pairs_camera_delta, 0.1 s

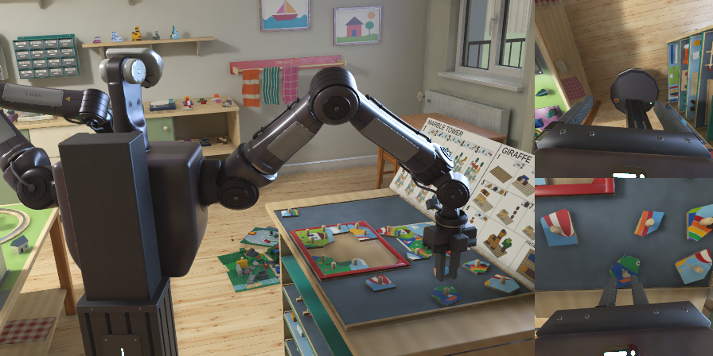R 418 224 1150, 4 95 32, 96 -12 24, 24. L -416 46 1374, 4 95 32, 100 -3 -6, 110. Base. Camera 667, -4 -95 -32

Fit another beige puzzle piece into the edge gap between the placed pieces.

R: position x=+3 y=+12 z=+4 rotation rx=+0.0 ry=+0.0 rz=-0.1 | L: position x=+0 y=+0 z=+0 | base forward=+0 left=+0 turn_left=+0.0
